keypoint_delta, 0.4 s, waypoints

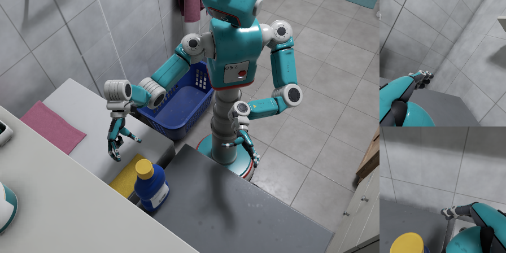R -212 765 400, 50 71 -50, -70 0 -71, 63, tips 10 -8 81, 15 68 83, 4 69 83, -7 26 43, -14 25 39. L 92 863 417, -58 3 -81, -81 0 59, 63, tips 10 25 69, 14 -88 70, 3 -88 71, -8 -89 68, -21 -84 53. Camera 1085, -5 85 52, 100 6 0

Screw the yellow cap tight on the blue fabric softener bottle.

R491490509t500499500i500501499m500500500l500500500 L500500500t500500500i500500500m500500499r500500500l500500500
